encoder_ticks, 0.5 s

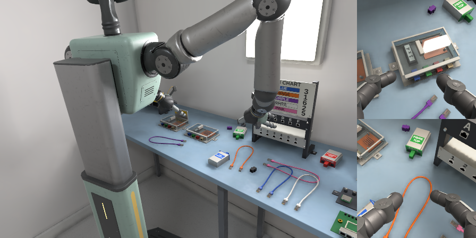R joints 8 121 -77 129 23 10 161, 342 -442 181, 62 35 -70, 50 -87 0, 33, tips 0 -26 145, 23 103 129, 0 25 147, -23 101 131. L joints -6 12 -37 133 -17 -75 111, 411 -45 157, 54 -44 -72, -63 -78 0, 50, tips 0 34 145, 23 -103 129, 0 -33 146, -23 -102 129. Torso joints 842. Base. Camera -632 -690 660, 77 49 -40, 50 -86 -9
2141,3424,1170,3520,2313,2157,3875,33,0,-26,145,23,103,129,0,25,147,-23,101,131,1976,2188,1622,3561,1849,1191,3312,50,0,34,145,23,-103,129,0,-33,146,-23,-102,129,842,0,0,2048

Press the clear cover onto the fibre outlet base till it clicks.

2141,3425,1170,3521,2313,2157,3874,33,0,-26,145,23,102,129,0,25,147,-23,103,129,1973,2188,1622,3562,1860,1191,3299,50,0,34,145,23,-103,129,0,-33,146,-23,-103,129,842,0,0,2048
